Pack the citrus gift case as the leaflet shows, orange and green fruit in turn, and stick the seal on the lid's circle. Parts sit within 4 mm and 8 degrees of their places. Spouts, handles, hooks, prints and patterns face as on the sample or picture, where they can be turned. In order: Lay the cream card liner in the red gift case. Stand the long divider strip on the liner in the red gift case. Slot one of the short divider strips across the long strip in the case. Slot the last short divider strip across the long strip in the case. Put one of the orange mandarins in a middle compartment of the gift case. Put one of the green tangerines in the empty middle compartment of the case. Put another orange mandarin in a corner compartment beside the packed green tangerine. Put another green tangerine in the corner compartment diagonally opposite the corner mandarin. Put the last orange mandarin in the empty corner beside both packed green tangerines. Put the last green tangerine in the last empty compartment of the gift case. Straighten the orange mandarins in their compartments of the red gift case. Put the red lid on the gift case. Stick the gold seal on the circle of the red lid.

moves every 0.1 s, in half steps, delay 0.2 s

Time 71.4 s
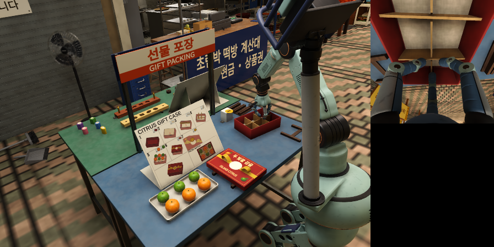C531 R594698590512599507498493600031t500477646i520512646m479512646e602576525

R500460500
R501444498
R500444500i500500499
R500454500
R500466500
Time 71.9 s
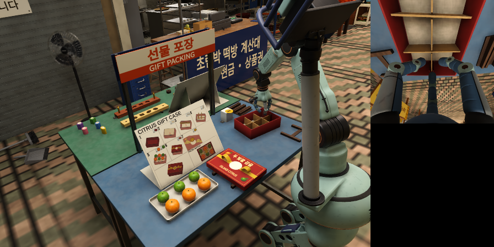C531 R594686590512599507498493600031t500476647i520512647m479512646e604572519

R500476500
R500488500
R500496500
hold
hold
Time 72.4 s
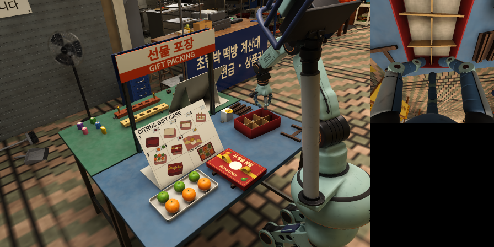C531 R594682590512599507498493600032t500476647i521512646m479512646e605570517

hold
Rt500479500i491495501m511493499
Rt500469503m519489490
Rt500468501i490494500m519489489
Rt500474499i493496499m518490488
Rt500479497m515491487
Rt500486498m511494490
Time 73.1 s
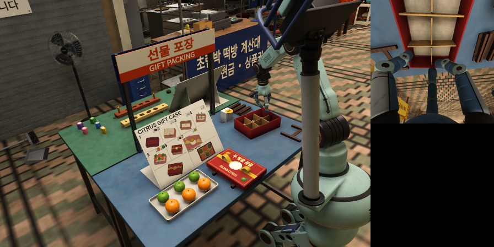C531 R594682590512599507498493600033t500440649i511506647m499500636e605570517

hold
Rm502499498
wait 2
B498502500
B493509501
B488518501
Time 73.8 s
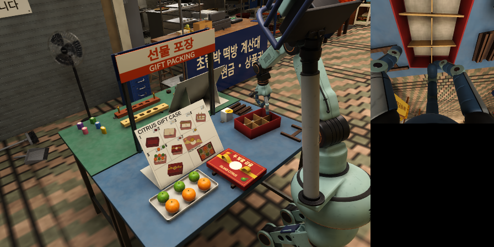C531 R594682590512599507498493600047t500426647i509505647m510494627e605570516

B484524501
B482526501
B483524501
R501500503 B488517501
B494508501
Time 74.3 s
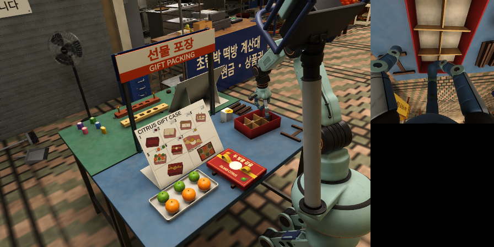C531 R590682577512599507498493600047t500426647i509505647m510494627e601570502

hold
hold
hold
hold
hold
